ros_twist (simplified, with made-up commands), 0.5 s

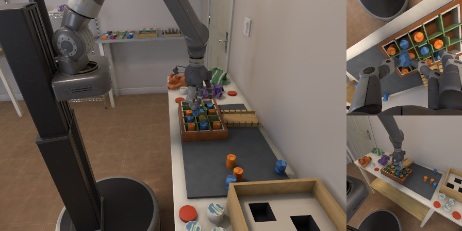R 500 -119 973, 1 -1 -100, 68 73 0, 27, tips 0 -26 176, 30 95 176, 0 25 178, -30 95 176. Camera 198 -930 1453, 20 82 -53, 97 -26 -4

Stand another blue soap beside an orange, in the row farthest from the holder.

twist: {linear: {x: 0.007, y: 0.205, z: -0.006}, angular: {x: 0.00, y: 0.01, z: -0.15}}
gripper: {position: 0.012}
thumb: {thumb_x: 0.000, thumb_y: 0.000, thumb_z: 0.000}
index: {index_x: 0.000, index_y: 0.000, index_z: 0.000}
middle: {middle_x: 0.000, middle_y: 0.000, middle_z: 0.000}
ring: {ring_x: 0.000, ring_y: 0.000, ring_z: 0.000}
